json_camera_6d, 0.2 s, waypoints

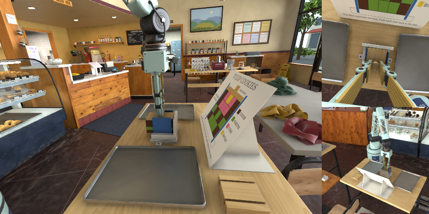R -5 8 689, 5 94 33, -15 34 -93, 26. Base. Camera 367, -5 -94 -33
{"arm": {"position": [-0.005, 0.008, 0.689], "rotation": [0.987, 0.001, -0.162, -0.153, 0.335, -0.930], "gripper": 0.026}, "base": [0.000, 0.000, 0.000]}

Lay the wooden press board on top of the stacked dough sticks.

{"arm": {"position": [-0.005, 0.009, 0.690], "rotation": [0.987, 0.000, -0.162, -0.153, 0.337, -0.929], "gripper": 0.038}, "base": [0.000, 0.000, 0.000]}
